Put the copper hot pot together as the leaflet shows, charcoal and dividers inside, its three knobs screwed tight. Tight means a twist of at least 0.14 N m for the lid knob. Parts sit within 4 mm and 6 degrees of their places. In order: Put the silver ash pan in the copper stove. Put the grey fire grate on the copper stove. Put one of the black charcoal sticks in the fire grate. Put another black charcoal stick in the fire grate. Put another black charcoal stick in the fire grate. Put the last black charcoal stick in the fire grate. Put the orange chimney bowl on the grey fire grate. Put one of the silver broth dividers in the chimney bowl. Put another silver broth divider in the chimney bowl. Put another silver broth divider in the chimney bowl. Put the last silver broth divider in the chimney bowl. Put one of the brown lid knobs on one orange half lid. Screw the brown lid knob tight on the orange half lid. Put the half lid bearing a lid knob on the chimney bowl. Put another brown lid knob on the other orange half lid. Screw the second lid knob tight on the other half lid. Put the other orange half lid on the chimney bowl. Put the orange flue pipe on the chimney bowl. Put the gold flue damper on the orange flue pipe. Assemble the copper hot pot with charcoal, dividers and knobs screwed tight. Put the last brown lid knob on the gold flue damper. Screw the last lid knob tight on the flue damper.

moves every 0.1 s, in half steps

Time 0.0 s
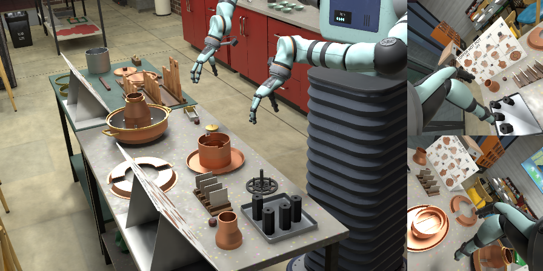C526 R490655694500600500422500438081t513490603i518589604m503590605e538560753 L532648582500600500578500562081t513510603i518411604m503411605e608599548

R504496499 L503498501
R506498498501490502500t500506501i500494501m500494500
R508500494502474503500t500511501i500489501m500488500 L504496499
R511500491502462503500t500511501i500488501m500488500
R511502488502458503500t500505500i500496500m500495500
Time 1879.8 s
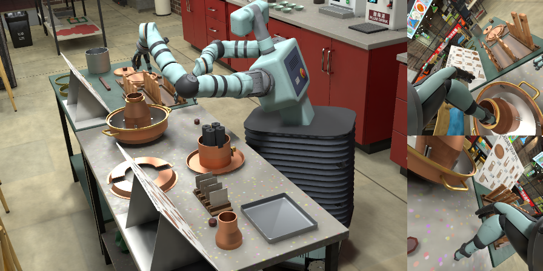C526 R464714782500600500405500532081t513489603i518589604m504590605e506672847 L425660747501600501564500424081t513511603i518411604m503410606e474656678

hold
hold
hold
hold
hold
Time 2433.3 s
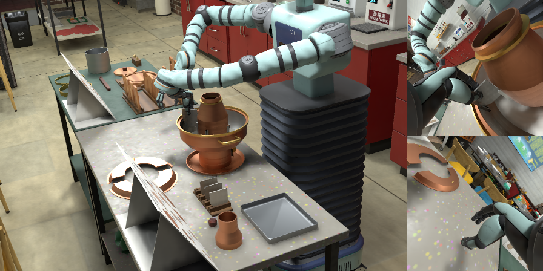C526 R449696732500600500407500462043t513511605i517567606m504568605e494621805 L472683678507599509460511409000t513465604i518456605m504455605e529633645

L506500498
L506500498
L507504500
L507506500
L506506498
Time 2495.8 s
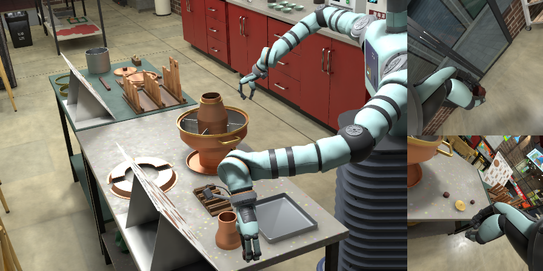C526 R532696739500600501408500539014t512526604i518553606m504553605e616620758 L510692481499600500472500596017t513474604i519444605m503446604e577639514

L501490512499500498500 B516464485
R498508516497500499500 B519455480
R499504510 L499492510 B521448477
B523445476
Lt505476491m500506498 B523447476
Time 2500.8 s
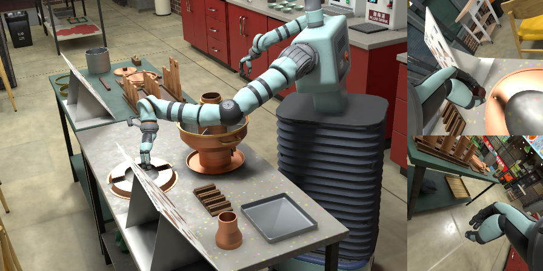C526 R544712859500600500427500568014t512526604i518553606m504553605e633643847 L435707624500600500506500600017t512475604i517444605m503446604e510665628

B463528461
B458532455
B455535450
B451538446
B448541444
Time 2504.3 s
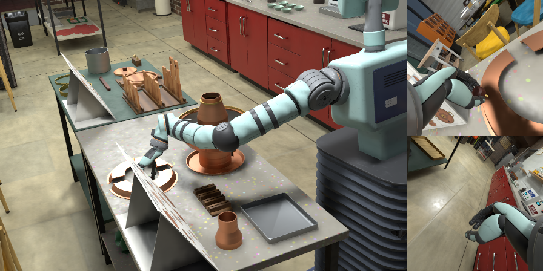C526 R656712780500600500475500597014t512526604i518553606m504553605e723644722 L435720622500600500571500570017t512475604i517444605m503446604e505666585

hold
hold
Lt504476490
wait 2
L503498501500498500500
L504498499500494500500
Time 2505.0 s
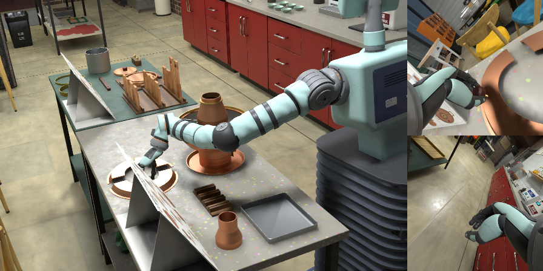C526 R656712779500600500475500597014t512526604i518553606m504553605e723644722 L435720622500600500571500571017t513475604i517444605m503446604e505666586

L503500498501490502500
L502500499501488502500
L502500499501488502500
L503500498499488503500
L503500501499492503500
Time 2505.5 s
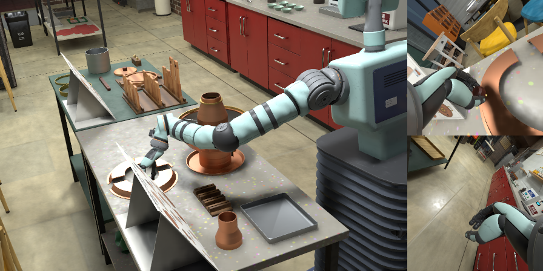C526 R656712779500600500475500597014t512526604i518553606m504553605e723644722 L435721622498600501562501578017t513475604i517444605m503446604e505668588

L502498499
L502498499
L502500499
L502502499
hold
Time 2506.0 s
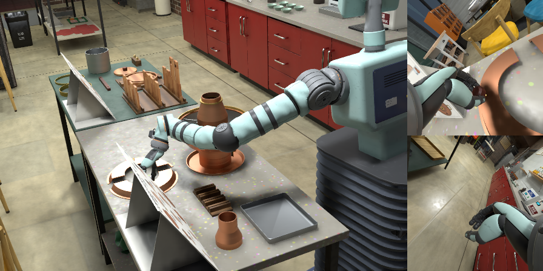C526 R656712779500600500475500597014t512526604i518553606m504553605e723644722 L435722622498600501562501579017t513475604i517444605m503446604e505668589

L502502499
L502504499
L502506499
L502506499
L502504499
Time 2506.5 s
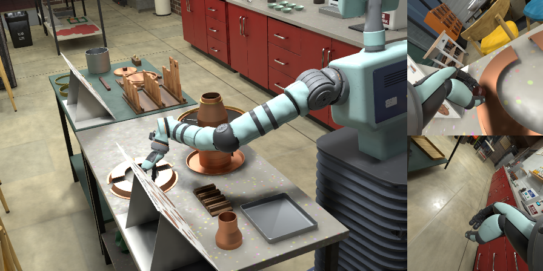C526 R656712779500600500475500597014t512526604i518553606m504553605e723644722 L435724622498600501562501579017t513475604i517444605m503446604e505669589

hold
hold
hold
L502500499500514500500t502478492i500517494m501504499
L501500497500534500500t502480492i500516494m501503499
L501500497502560499500t502481493i500515495
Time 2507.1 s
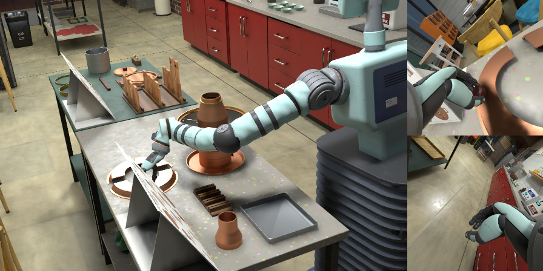C526 R656712780500600500475500597014t512526604i518553606m504553605e723644722 L435724622498600500568501574017t513475604i518444605m503446605e505668586

L501502497502584499500t502482494i499515495m500503499
L501502497500594500500t502483494
L502502499500596500500i498514495
L502502499502596499500m500503499e508456451
L503502498502596499500t503484495
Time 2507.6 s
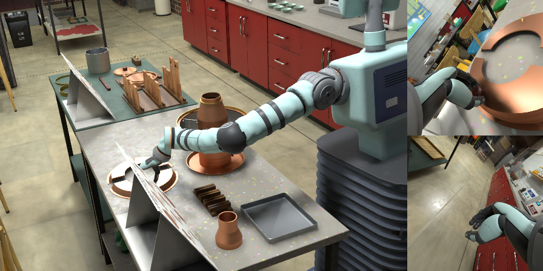C526 R656712779500600500475500597014t512526604i518553606m504553605e723644722 L435724622500600501600500492018t512475604i518443605m503445605e508658568

L503502498502590499500
L501500497502582499500t502486495i500513496m501503499
L499498498503558501500t501494499i500506499m500501500
Lt499500500i500499500m500499500
Lt499500500
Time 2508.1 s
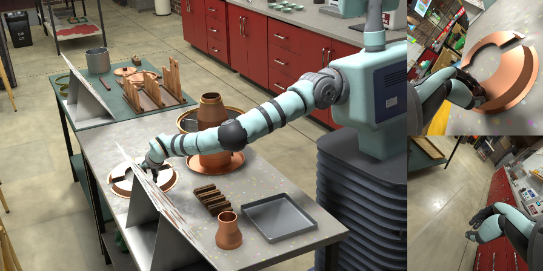C526 R656712779500600500475500597014t512526604i518553606m504553605e723644722 L435724622501600502578500437020t513476604i518443605m503445605e508656566

Lt499501500i500498500m500498500
Lt500501500i500498500m500497500
L502496499t500503499i500496500m500496500
L501496497500476500500t500506499i500495500m500495500
L502496496497444499500t500506500i500498500e496486501
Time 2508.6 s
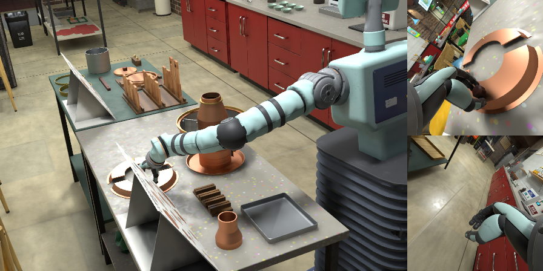C526 R655711779500600500475500597014t512526604i518553606m504553605e723644722 L435724622502600502586499448030t512481604i518437605m503440605e508654566

L503496498497424499500e501512504
L500494500498408501500t501502501m500499501
L497494499498400501500
L499496498498400501500
L500496500497398499500t500496500i500503500m501504500
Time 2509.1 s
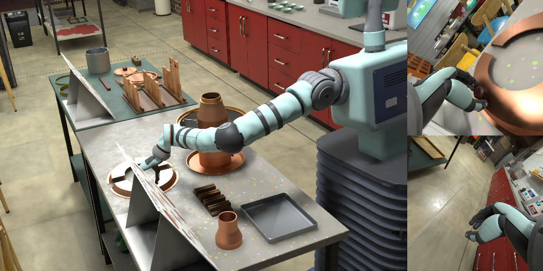C526 R656712779500600500475500597014t512526604i518553606m504553605e723644722 L435724622500600502594499535033t513484605i518438605m503438605e507661573

L503496501497398499500t500490500i500508501m501509500
L504498502497412499500t500494500i500511501m500506500
L504498499496452498500t500501500i500505500m500506500
L504498499t501498499m500501499
Lt501489498i500506498m500503499
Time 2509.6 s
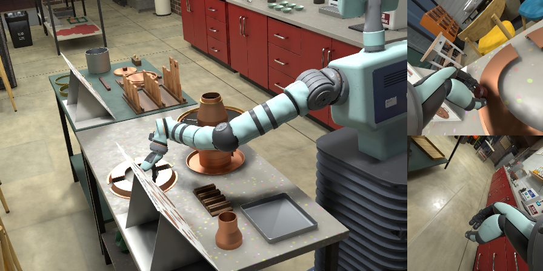C526 R655712779500600500475500597014t512526604i518553606m504553605e723644722 L435724622501600500565499576021t512479604i518444606m504446605e505668589

L504498499500504500500t502482495i499511496m500504498
L503498501500518500500t502480494i499513495m500505498
L502500499500538500500t502483494i499514495
L501500497500564500500t502483495i499516495m500504499
L501500497500584500500
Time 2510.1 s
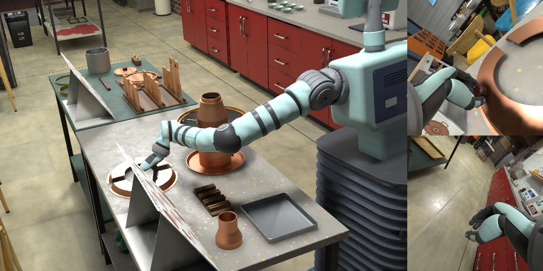C526 R656712780500600500475500597014t512526604i518553606m504553605e723644722 L435724622500600500588500547017t513476604i517444605m503449604e505665581

L503500498502590499500
L503500498502592499500
L502500499502592499500
L503500498502592499500
L503500498503588501500t500483495
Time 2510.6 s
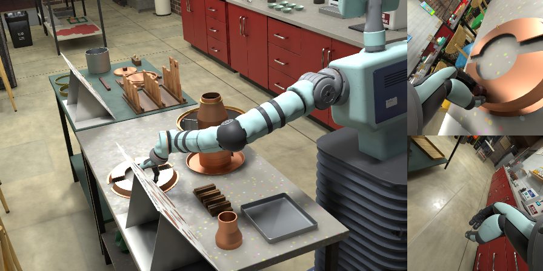C526 R656712779500600500475500597014t512526604i518553606m504553605e723644722 L435724622501600499592499462016t513476604i517444605m503450604e508656567

L501498497503578501500t500487496i500513496m500502499
L499498498503548501500t500496499i500504499m500501500
L499498498t500501500i500499500m500499500
Li500498500m500498500
L502498499500500500500t500501500i500498500m500497500
L502496499t500502500i500498500m500497500
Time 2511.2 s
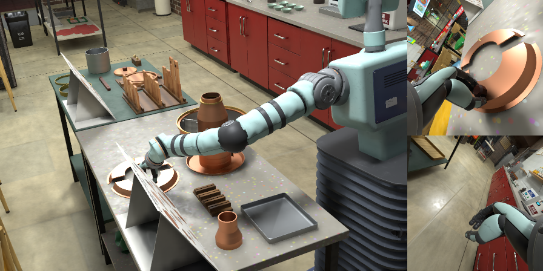C526 R656712779500600500475500597014t512526604i518553606m504553605e723644722 L435724622500600500578500437021t513478604i517442606m503448604e508657566

L502496499500494500500t500505500i500495500m500493500
L503496498499466498500t500506500i500496500m500492501
L503496498499436498500t500504500m500493501e496498505
L503496501500416500500i501500500
L500494500499402503500
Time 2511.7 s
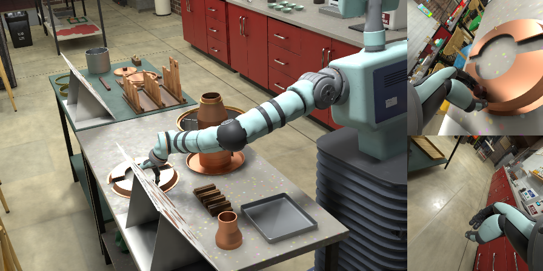C526 R656711779500600500475500597014t512526604i518553606m504553605e723644722 L435724622502600500597498475033t513484604i517438606m503439605e508656567

L499494498499396503500
L500496500498392501500
L502498499497392499500t499494500i500506500m500505500
L503496501497394499500t499489500m500510500
L504496502497414499500t500499500i500506500m500505500
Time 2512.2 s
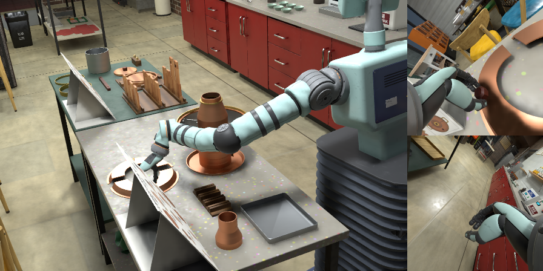C526 R655712779501600500475500597014t512526604i518553606m504553605e723644722 L435724622501600501572499569025t512480605i518442606m503443605e505667586

L504498502497458499500t501503500i500507500m500505500
Lt501497499i500503499m500500499
Lt501487497i499507497m501503498
L503498498500506500500t502480495i499510496m501504498
L503500498500520500500t502481495i499512496m500504499
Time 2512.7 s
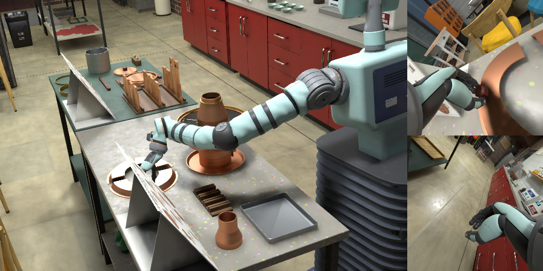C526 R656712779500600500475500597014t512526604i518553606m504553605e723643722 L435724622500600500559500581019t512478604i518445605m504447604e505669591

L502500499500544500500i500513496m500503499
L501500497500572500500t503488497
L501500497502590499500t503488496i500514495m500501500
L502498499502596499500
L502496499503598501500t501491497i499505499m500503500
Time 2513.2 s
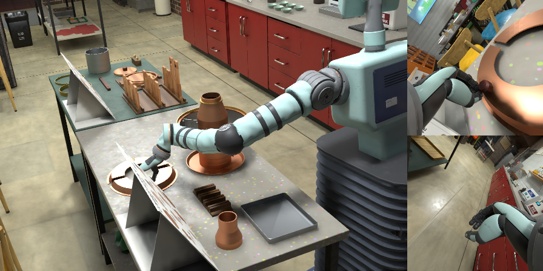C526 R656712779500600500475500597014t512526604i518553606m504553605e723644722 L435725622501600499597500524000t513464601i518456602m504451603e507662574

L503496501503598501500
L503496501503582501500t500509503i500492503m500497502
L500496500503542501500t500510504i501494503
Li501494502
L502496499502500499500
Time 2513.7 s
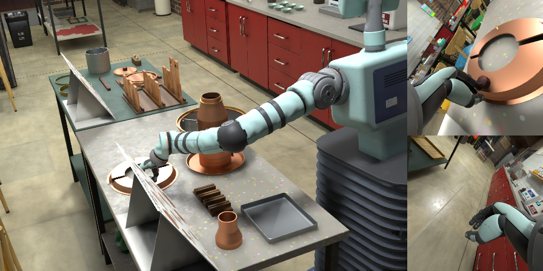C526 R656712779500600500475500597014t512526604i518553606m504553605e723644722 L435725622500600500595500469010t513471604i518449605m504449605e508657567

Li500499500
hold
Lt500503500i500498500m500497500
L502494499t500508500i500492500m500491500
Lt500513500i500488500m500487500
hold
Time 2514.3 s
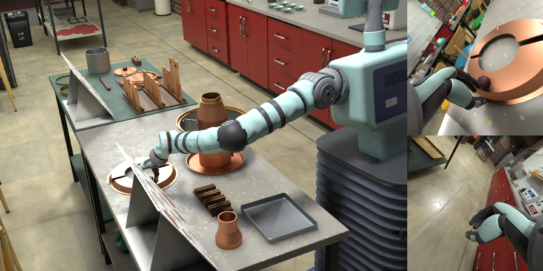C526 R656712779500600500475500597014t512526604i518553606m504553605e723644722 L435725622501600500595499469021t513477605i518444605m504444605e508656567

Li500494500
hold
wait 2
L500496500
L493494504
L489494509
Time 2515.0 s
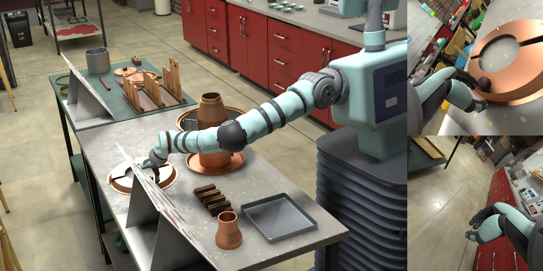C526 R656712779500600500475500597014t512526604i518553606m504553605e723644722 L434724623501600500595499469038t513486605i518436605m504435605e508657567

L496494515
L504494521
L507494522499500503500
L507494517
L507496510
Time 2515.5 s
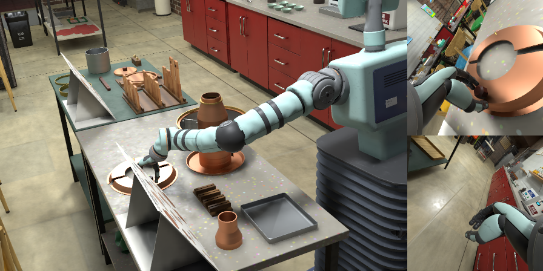C526 R656712779500600500475500597014t512526604i518553606m504553605e723644722 L434724628500600500595500469038t513486605i518436605m504435605e507658570

L504496502
hold
hold
L503498501502456499500
L504500502501410497500
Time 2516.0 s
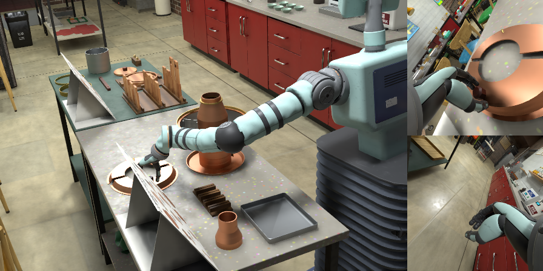C526 R656711779500600500475500597014t512526604i518553606m504553605e723644722 L435724628501600501600499492038t513486605i518436605m504435605e507660572

L502498503498394501500
L501496502498394501500t500496500i500503500m500503500
L500496500498394501500t500490500i500509500m500508500
L503496501497400499500t500487500i500512500m500512500
L506496501497438499500t500498500i500502500m500501500
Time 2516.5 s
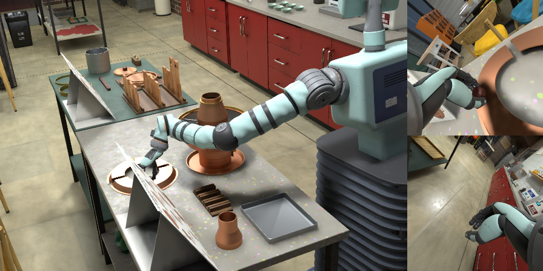C526 R655712779501600500475500597014t512526604i518553606m504553605e723644722 L434724629501600501569498573023t513478605i518443606m504442605e505670594

Lt501493498i500504499m500501499
Lt502486495i499508497m500503498
L501496497498502501500t502481494i499512496m500506498
L501498497498514501500t501484494i499512496
L502498499500530500500t501484495i499513496m500505499
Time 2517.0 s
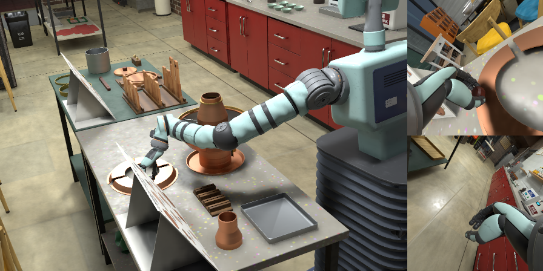C526 R656712779500600500475500597014t512526604i518553606m504553605e723643722 L435724629500600500568500573019t513475604i518443605m503444604e505670596

L502498499500548500500
L502498499501558502500
L502498499503562501500
L502500499502562499500
L501498497500564500500
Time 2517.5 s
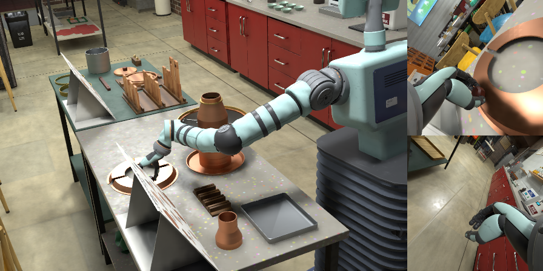C526 R656712779500600500475500597014t512526604i518553606m504553605e723644722 L435724629500600500597500526019t513475604i517443605m503444605e506666581

L501498497500564500500e503470457
L502498499502562499500
L502498499502562499500
L501498497503564501500
L501498497502564499500
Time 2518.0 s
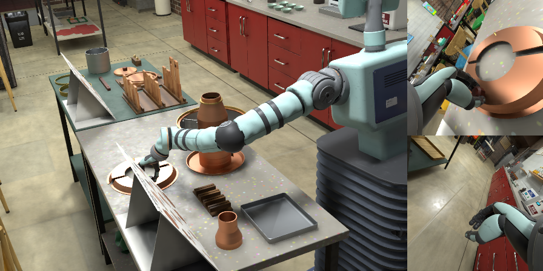C526 R656712779500600500475500597014t512526604i518553606m504553605e723644722 L435724629500600500594500466019t513475604i517443605m503444605e507659571

L501500497502562499500
L499498498503558501500t500488497i500510498m501503499
L499496498501536502500t500496499i500503499m500501499
Lt500501500i500499500m500499500
L502496499i500498500m500498500
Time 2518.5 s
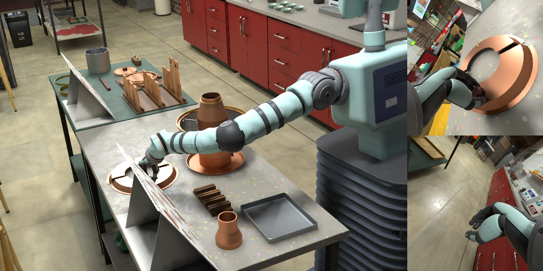C526 R656712779500600500475500597014t512526604i518553606m504553605e723644722 L435724629500600500577500436022t513478604i517442605m503443605e507658570

Lt500501500i500498500m500498500
Lt500502500i500498500m500497500
L502496499500494500500t500504500i500496500m500496500
L502498499499462498500i500498500e499500503
L503498501501428497500t500503500e502512506
L503494501500410500500t500502500
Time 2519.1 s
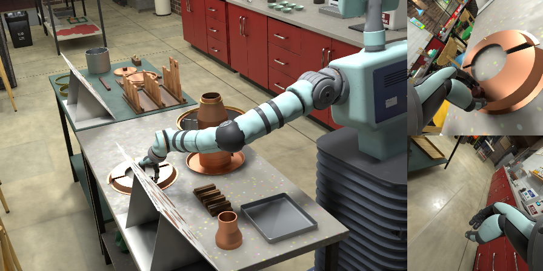C526 R656711779500600500475500597014t512526604i518553606m504553605e723644722 L435724629502600500592499460030t513481604i517438605m503439605e507659570

L500494500499398503500t500502500
L499494498499394503500
L502496499498394501500t500500501
L502498499497392499500t500494500i500506500m500505500
L503498501497392499500t500490500i500510500m500510500
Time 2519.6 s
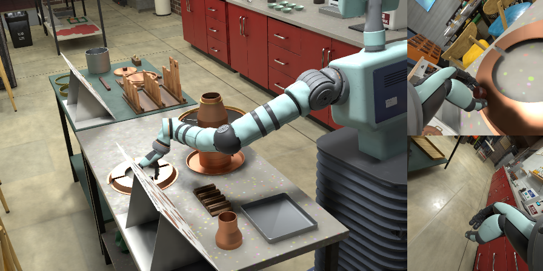C526 R656712779500600500475500597014t512526604i518553606m504553605e723644722 L434724629500600501588499547031t513483605i517439605m503439605e505669587

L504496502497422499500t500495499i500503500m500501500
L506496501497468499500t501490497i500505498m501501499
Lt502484494i500510496m501502498
hold
L502498499500508500500t502485495i499513496m500505499
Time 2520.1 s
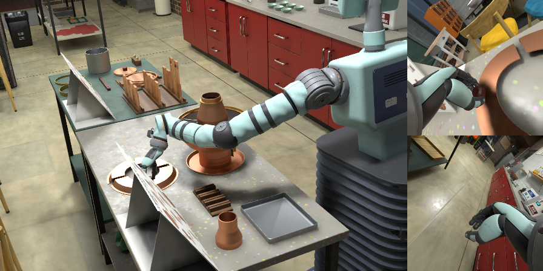C526 R656712779500600500475500597014t512526604i518553606m504553605e723643722 L435724629500600500558499581019t513475603i518443605m504444604e505671598

L502498499500524500500m500504499
L502498499500542500500t502485496
L502498499500556500500
L502500499500562500500
L502500499502564499500
